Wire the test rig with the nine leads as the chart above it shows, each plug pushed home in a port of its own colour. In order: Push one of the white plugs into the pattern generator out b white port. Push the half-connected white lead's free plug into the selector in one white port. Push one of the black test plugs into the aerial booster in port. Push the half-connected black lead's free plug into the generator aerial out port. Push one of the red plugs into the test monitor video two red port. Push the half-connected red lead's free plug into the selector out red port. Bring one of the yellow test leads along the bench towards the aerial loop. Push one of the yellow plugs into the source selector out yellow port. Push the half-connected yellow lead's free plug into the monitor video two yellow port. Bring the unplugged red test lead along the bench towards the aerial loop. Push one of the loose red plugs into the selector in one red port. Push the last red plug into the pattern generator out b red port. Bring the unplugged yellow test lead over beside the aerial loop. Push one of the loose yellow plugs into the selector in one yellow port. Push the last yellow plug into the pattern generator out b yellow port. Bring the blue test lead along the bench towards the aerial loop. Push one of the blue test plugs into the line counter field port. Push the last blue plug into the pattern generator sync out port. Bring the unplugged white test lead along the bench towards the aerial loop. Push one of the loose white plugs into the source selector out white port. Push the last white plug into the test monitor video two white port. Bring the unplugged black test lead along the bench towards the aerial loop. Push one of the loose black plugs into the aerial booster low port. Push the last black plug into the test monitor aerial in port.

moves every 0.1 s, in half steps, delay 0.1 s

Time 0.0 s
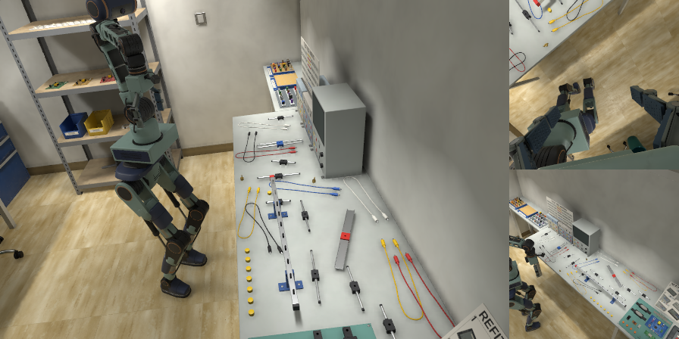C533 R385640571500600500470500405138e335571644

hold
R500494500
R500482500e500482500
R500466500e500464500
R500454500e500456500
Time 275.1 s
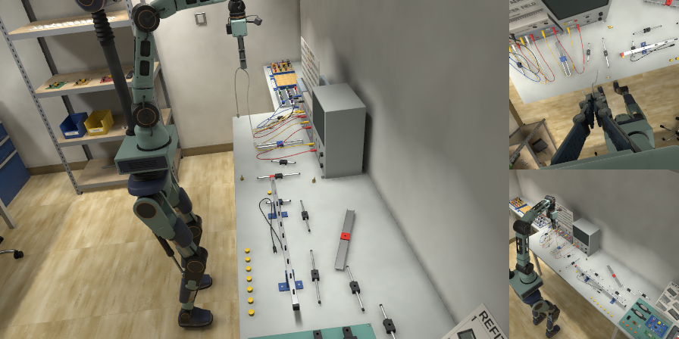C533 R475616634500600500506500400002e394554602

hold
hold
hold
hold
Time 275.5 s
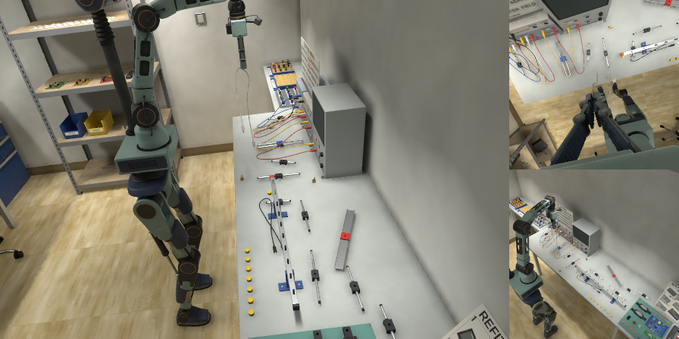C533 R475616634500600500506500400002e394554602

R500522500
R500544500
R500564500
R500578500
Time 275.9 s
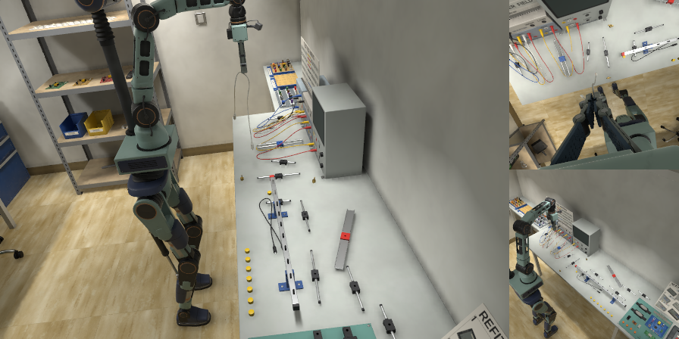C533 R475622634500600499506499400002e394554602

R500586500
R501588502
R501586502
R499584504
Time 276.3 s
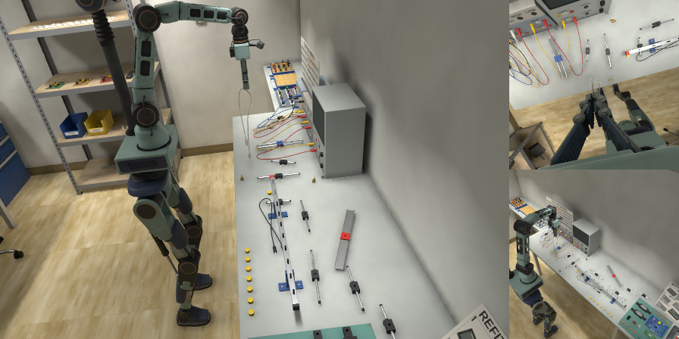C533 R475641634499600499506499400002e395555603

R497578521502498499500
R498568546
R495562578
R494558603
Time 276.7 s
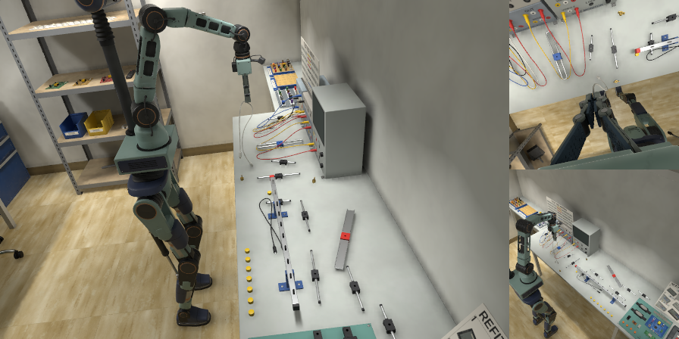C533 R475658641499600500506500400002e400556605

R493566609
R494574603
R495582599
R496584596
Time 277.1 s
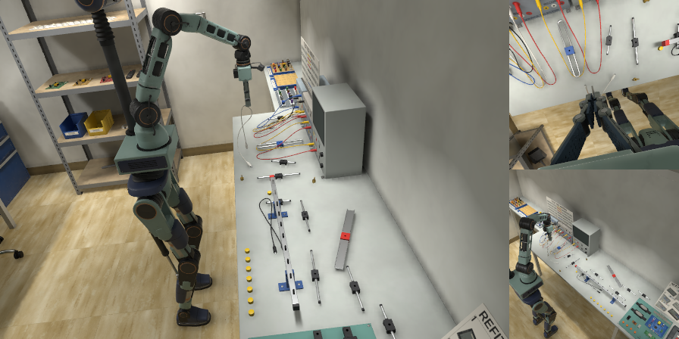C533 R473673664499600499506499400002e410562616

R495588592
R495590590
R496592590
R496594588
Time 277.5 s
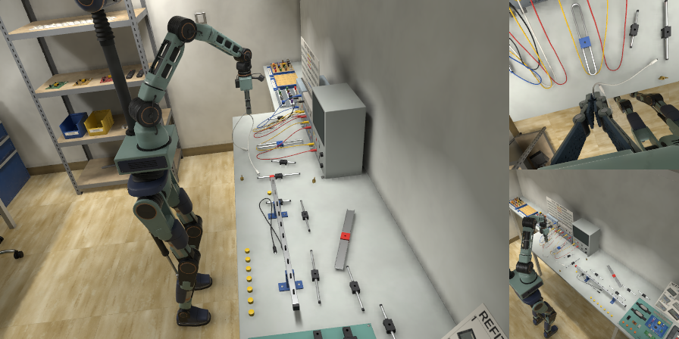C533 R472692684499600499506499400002e419573630

R495596586
R496594582
R498598581
R500598579
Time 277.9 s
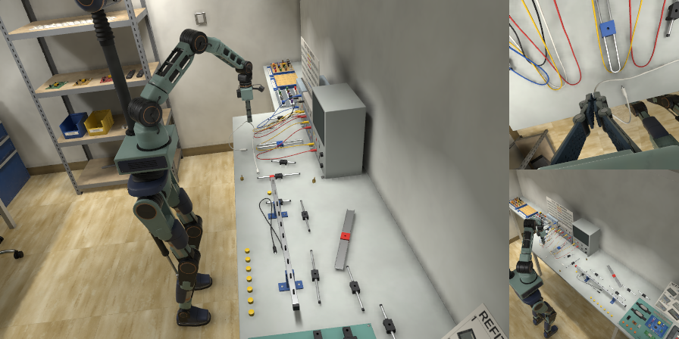C533 R471713702499600499507499400002e426590646

R499586566
R498574556
R498552542
R499536529502500499524
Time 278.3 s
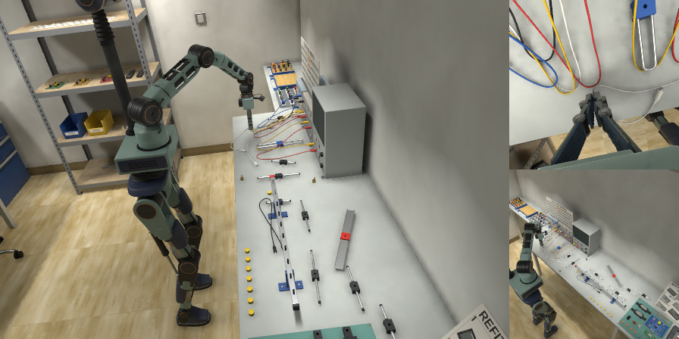C533 R470731716499600499507499400002e428609658

R502516514
hold
hold
hold
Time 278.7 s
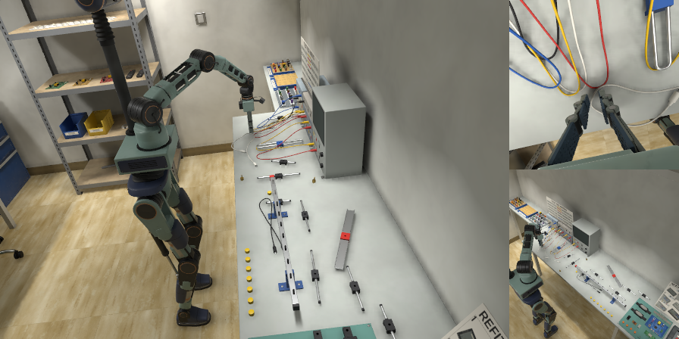C533 R470735719499600500507500400027e428615660

R500500500
hold
hold
hold
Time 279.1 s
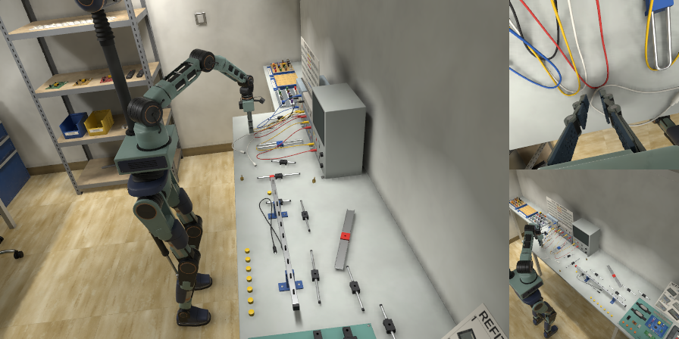C533 R470735719500600500507500400027e428615660

hold
hold
hold
hold
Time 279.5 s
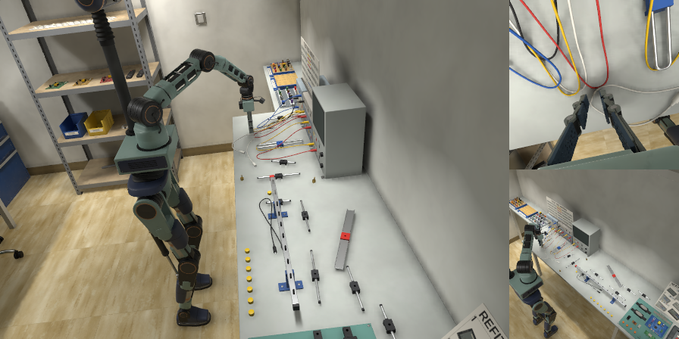C533 R470735719500600500507500400027e428615660

hold
hold
hold
hold
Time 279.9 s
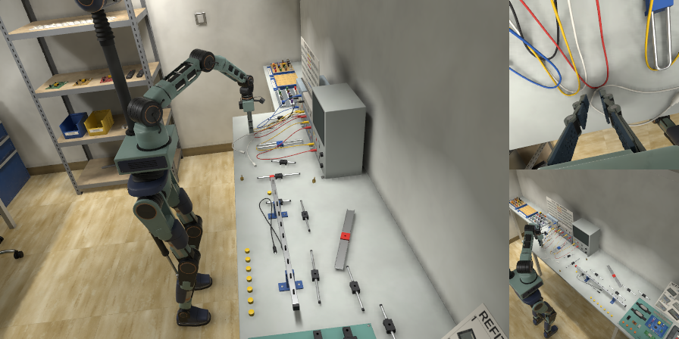C533 R470735719500600500507500400027e428615660

hold
R500480500
R499458498499502498500
R501446481499508496500
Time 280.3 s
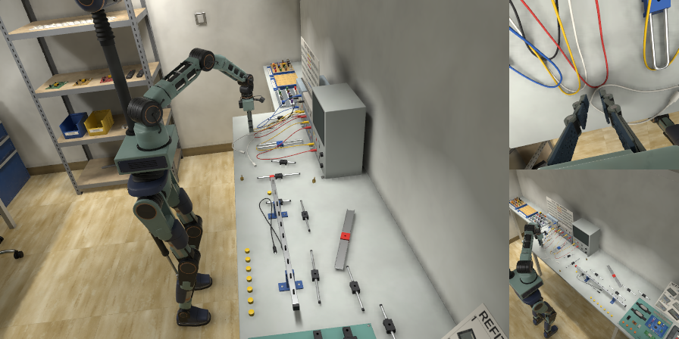C533 R470732719500600500506500400027e428614660

R502452458496518493500
R503472425493532487500
R502492398490544484500
R503500385487548483500
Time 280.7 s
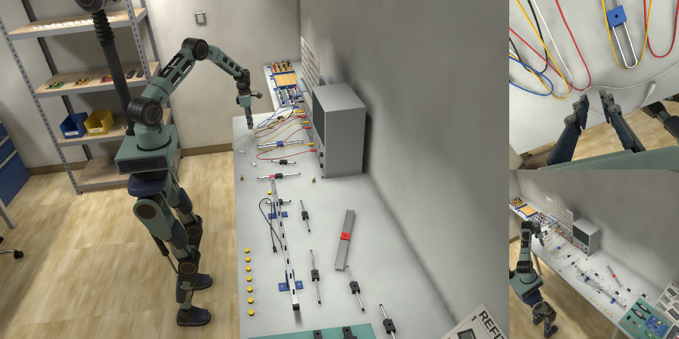C533 R471724706507600496488497401027e423601657

R505500383487548481500
R503500384487550481500
R502502382487552481500
R504502381487550481500
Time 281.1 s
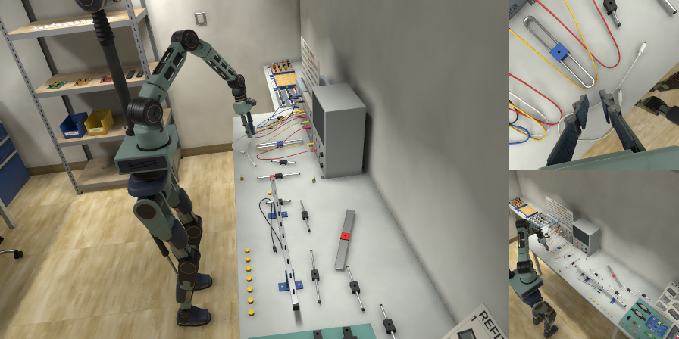C533 R471724680517597483451493413027e414591656

R505502383485550481500
R503502385485548481500
R502504390487548481500
R502508402487544483500
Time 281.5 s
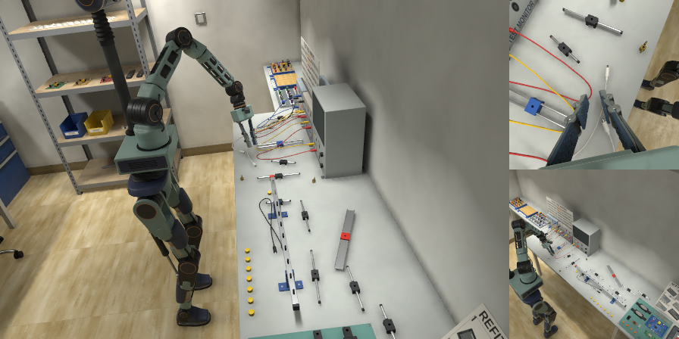C533 R472724655521592467422495438027e407590660

R502510427488536487500
R502516452491526490500
R502518475494518493500
R499512488495510497500
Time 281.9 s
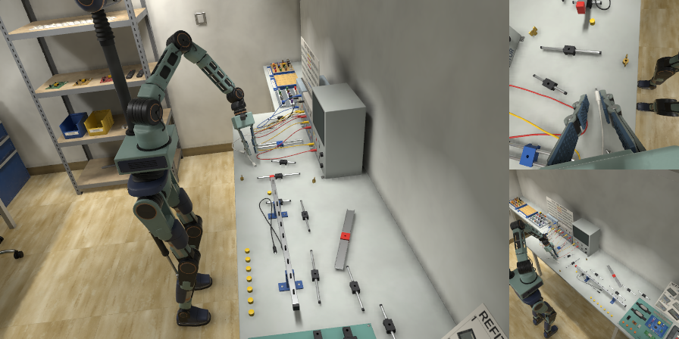C533 R473727641520587456409500459027e406595664

R499504498
hold
hold
R500520500
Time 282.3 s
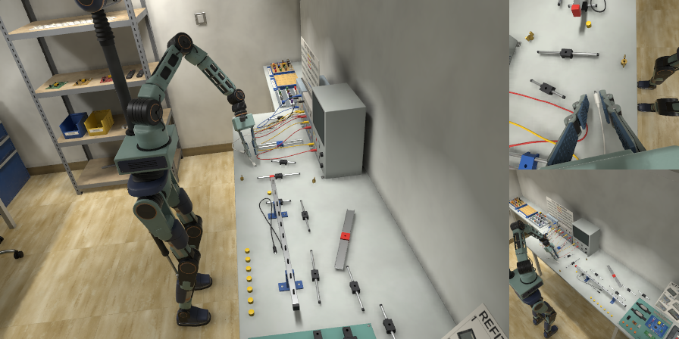C533 R473728640519587454408500462027e406597666

R500540500501502502500
R501550498
R501550498500502500500
R499542498
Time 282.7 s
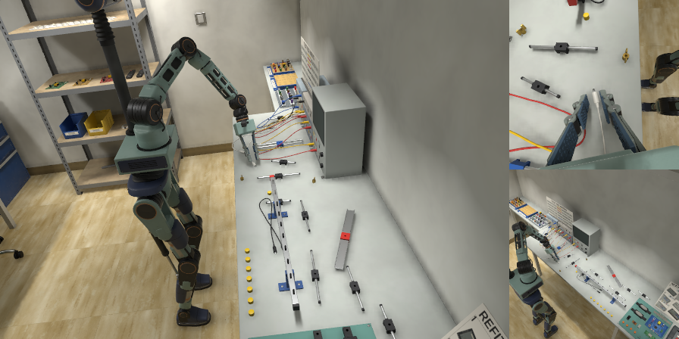C533 R473736640518587453407499463027e408603668

R501532502
R501516502
R498510501502500499490
R498510501501500502490
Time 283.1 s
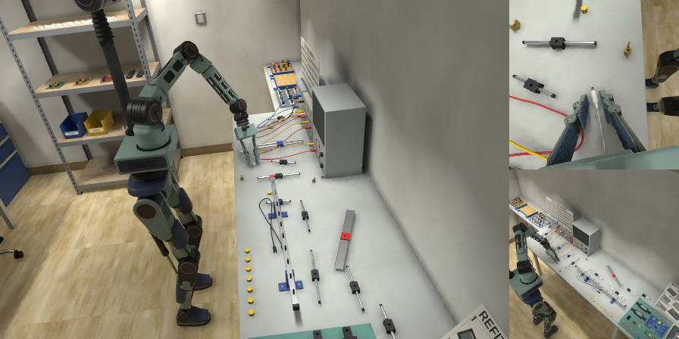C533 R473740640519586453407500463026e410608669

R498510501501500502490
R498510499501500502490
R496510499501500502492
R496508499501500502487
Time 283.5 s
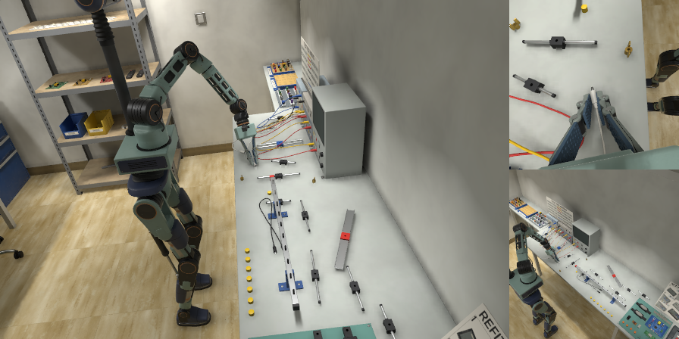C533 R473741640518587453407500463012e410608669

hold
R496508499
hold
hold
R493488506
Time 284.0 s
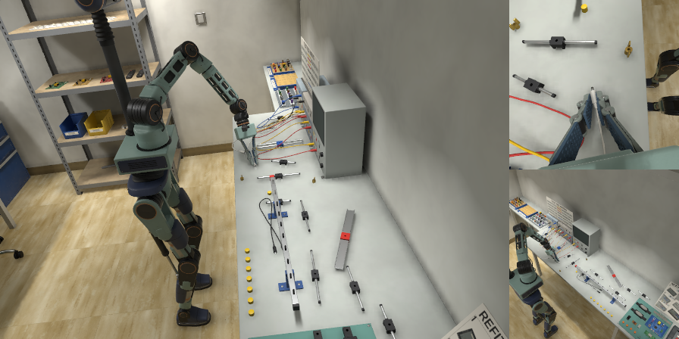C533 R473741640518587454407500463011e410608669

R491464515501498502500
R495430520500494500500e475444484
R497408521500490500500e467428476
R502386516500480500500e457414464
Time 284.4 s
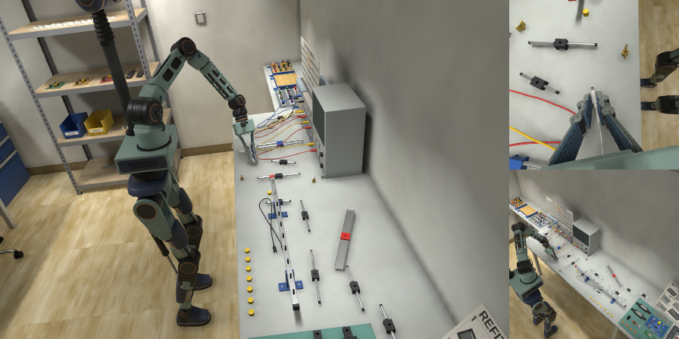C533 R472733642519587454408500461011e407601667

R509376512498470501500e452406450
R519374516498464501500
R527374524500462500500
R536382536500462500500
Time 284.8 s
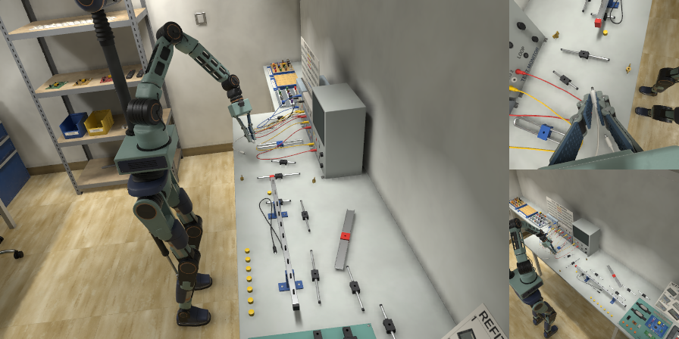C533 R474707646528587460418500443011e397581657

R547386548498460501500
R561402561498458501500
R574422570501454502500
R587470571501450502500
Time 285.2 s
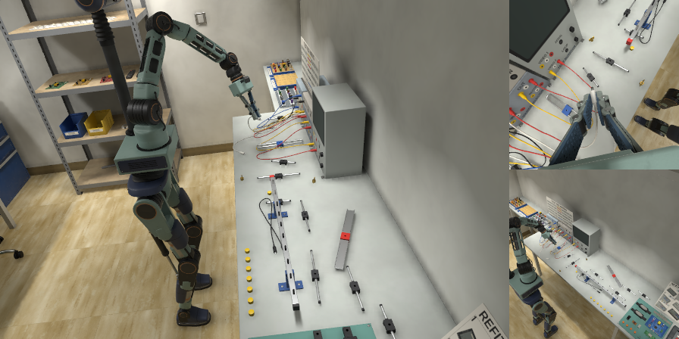C533 R483683656538587470438500421011e394570644

R599514571502448499500
R597558562502452499500
R588580554502456499500
R585592548502458499500
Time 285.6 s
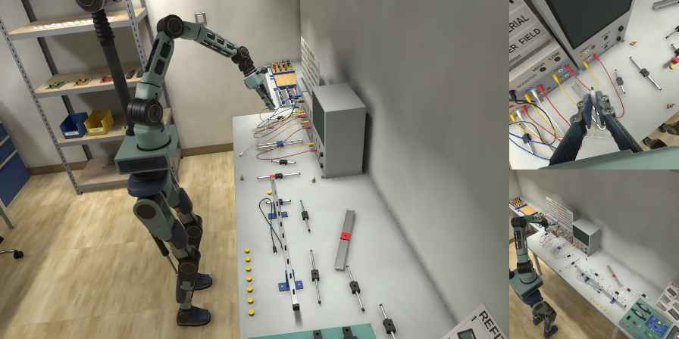C533 R503684671545588485470498404011e407575645

R581594543504462499500
R580592537504466499500
R576580530502474501500
R571564519502482499500
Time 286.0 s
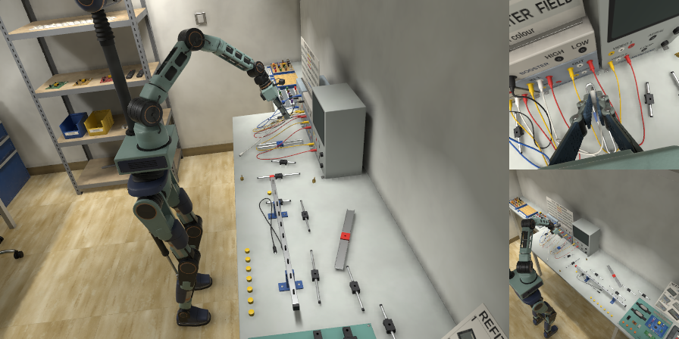C533 R521703680547588498498499400011e425590647

R565552510
R551538505502496499500
R538528503
R519516503
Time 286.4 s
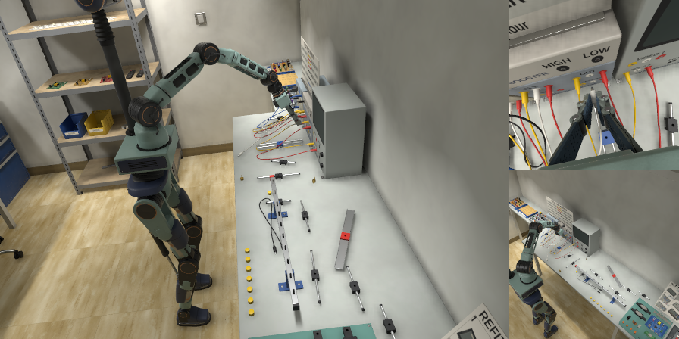C533 R535714683546589502507499400011e437605645

R506506500
hold
hold
R508500500501502498500
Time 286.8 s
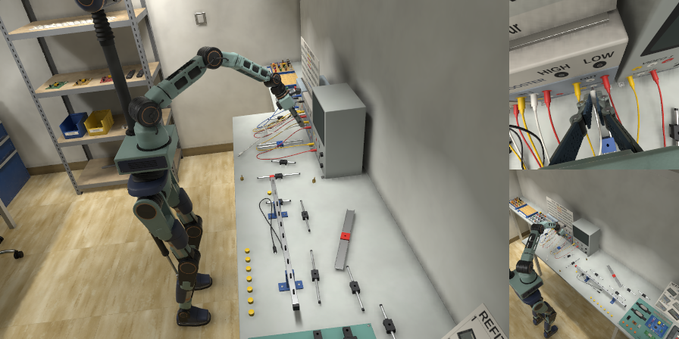C533 R538716683546588503507500400011e439608645

R515500502501504496500
R515502502501502496500
R513502503
R515500500
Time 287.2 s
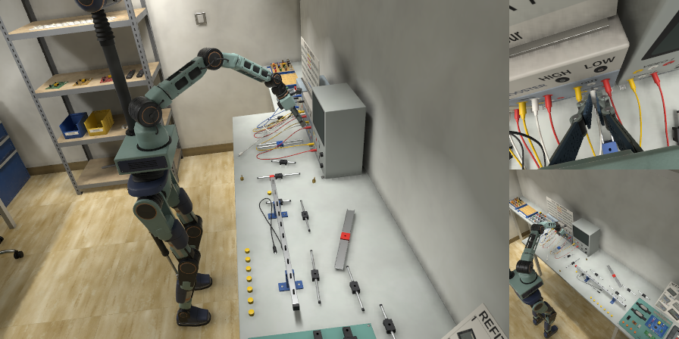C533 R540716684548587503506500400011e439610646

R516500500
R517500502501500498500
R519498501501500496500
R523496502
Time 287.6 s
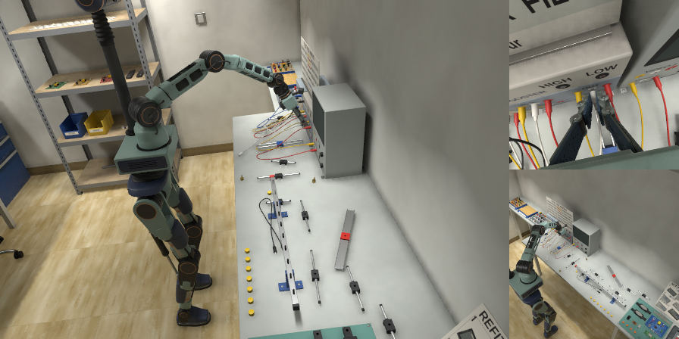C533 R542716684549587503506500400011e441612645

R525496502500500494500
R521496503
R517496502
R509496502501498498500
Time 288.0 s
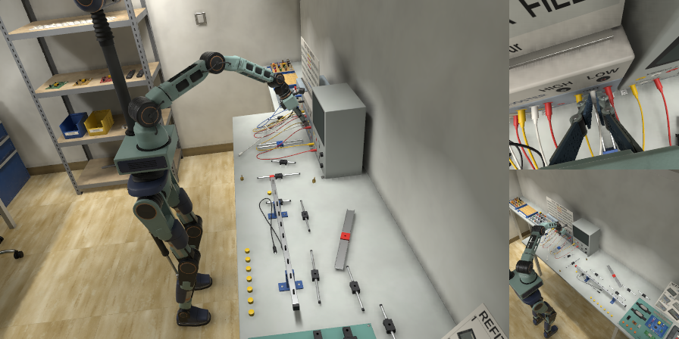C533 R544716684549587502505499400011e441614645

R498496501502498499500
R494498500502500499500
R492498500
R492498500
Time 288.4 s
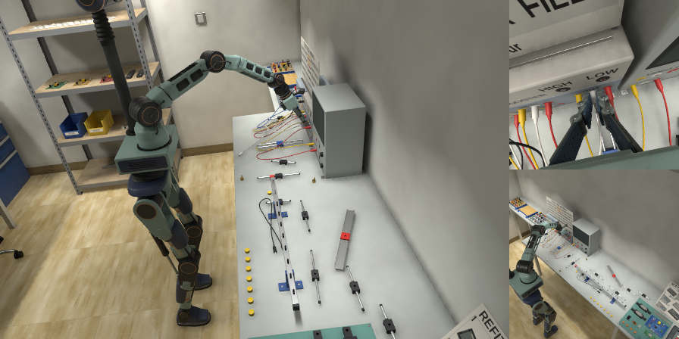C533 R544716684549587503506501400011e441612645

R492498500499500502500
hold
hold
R492498500501500502510
